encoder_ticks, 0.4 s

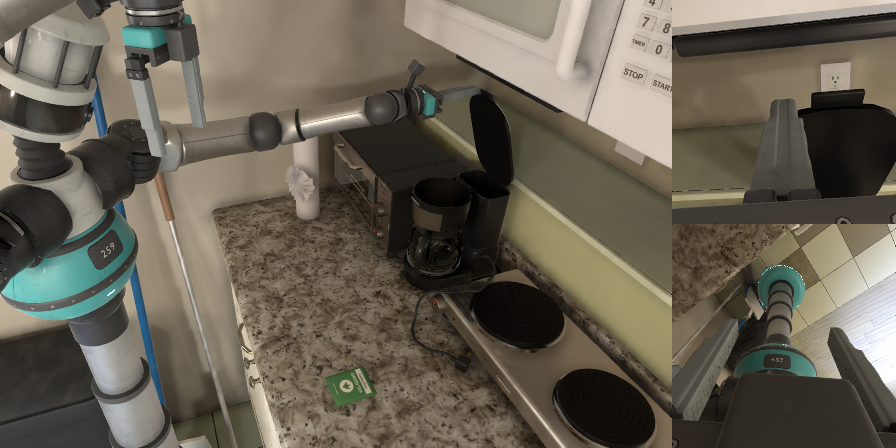R joints 162 7 -118 67 -20 109 -127, 276 0 627, 0 0 -100, 0 -100 0, 80. L joints 63 63 -40 60 -2 -33 -116, 581 660 491, 74 67 4, 67 -74 0, 0. Torso joints 549. Camera 676 -497 907, -28 77 -58, 94 34 0
3890,2128,705,2806,1817,3293,607,80,2770,2769,1590,2735,2022,1671,724,0,549

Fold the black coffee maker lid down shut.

3891,2129,705,2807,1816,3292,607,80,2758,2793,1589,2785,2045,1637,721,0,549
